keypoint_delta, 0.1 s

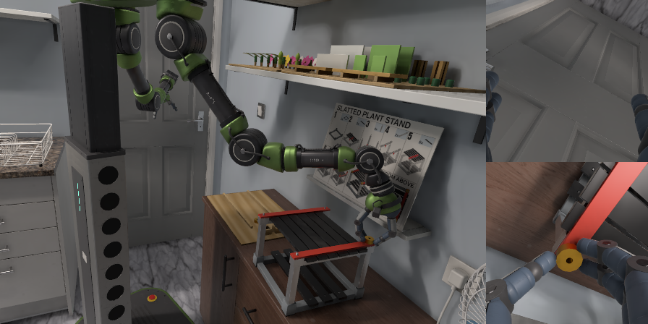R 410 461 773, -7 100 4, -86 -8 51, 21, tips 0 -19 145, 12 18 147, -12 19 146. L -469 360 1946, 1 88 48, -74 33 -59, 126, tips 0 75 145, 12 -74 147, -12 -74 147. Base. Camera 1471, 3 32 95, 100 -8 0

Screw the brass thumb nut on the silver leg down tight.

R497500496483499509525502504t500509496i500494497m500494497 L500500500 B500500500
